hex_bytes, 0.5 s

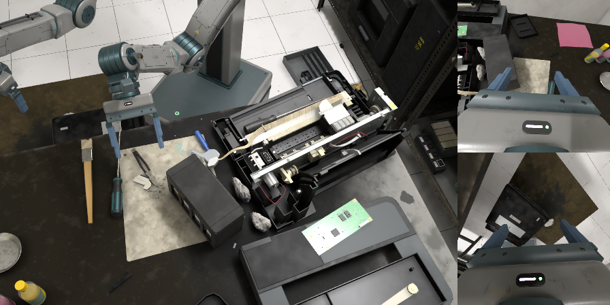R -606 1069 791, 0 100 0, -87 0 49, 110. L -177 910 540, 23 61 -76, -96 0 -29, 90. Camera 1126, 3 86 50, 100 -4 0

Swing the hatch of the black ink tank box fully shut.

done
